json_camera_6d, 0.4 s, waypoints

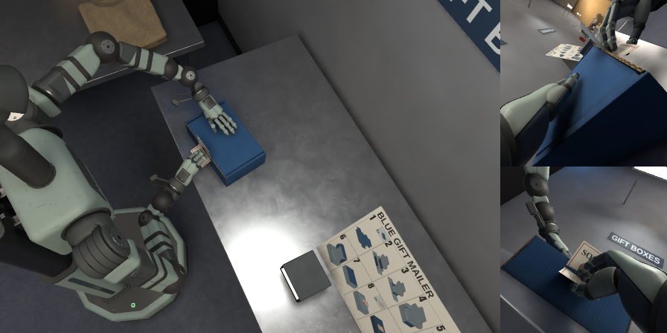R -176 -37 1352, 45 -51 73, 43 -59 -68, 14, tips 13 26 105, 18 52 105, 3 53 105, -11 54 102. L -121 -147 1415, 18 57 80, -68 -51 52, 26, tips 47 -87 62, 23 -121 81, 4 -130 84, -15 -123 79. Base. Camera 2097, 4 -39 -92
{"right": {"position": [-0.176, -0.037, 1.352], "rotation": [-0.780, -0.624, 0.047, 0.430, -0.589, -0.684], "gripper": 0.014, "thumb": [0.013, 0.026, 0.105], "index": [0.018, 0.052, 0.105], "middle": [0.003, 0.053, 0.105], "ring": [-0.011, 0.054, 0.102]}, "left": {"position": [-0.121, -0.147, 1.415], "rotation": [-0.707, 0.642, -0.296, -0.683, -0.511, 0.522], "gripper": 0.026, "thumb": [0.047, -0.087, 0.062], "index": [0.023, -0.121, 0.081], "middle": [0.004, -0.130, 0.084], "ring": [-0.015, -0.123, 0.079]}, "base": [0.000, 0.000, 0.000]}

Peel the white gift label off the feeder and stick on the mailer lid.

{"right": {"position": [-0.172, -0.039, 1.353], "rotation": [-0.780, -0.624, 0.049, 0.430, -0.590, -0.683], "gripper": 0.014, "thumb": [0.012, 0.027, 0.104], "index": [0.018, 0.053, 0.105], "middle": [0.003, 0.053, 0.105], "ring": [-0.011, 0.054, 0.102]}, "left": {"position": [-0.122, -0.146, 1.418], "rotation": [-0.706, 0.641, -0.302, -0.687, -0.517, 0.511], "gripper": 0.024, "thumb": [0.046, -0.087, 0.062], "index": [0.022, -0.120, 0.082], "middle": [0.004, -0.127, 0.088], "ring": [-0.015, -0.121, 0.081]}, "base": [0.000, 0.000, 0.000]}
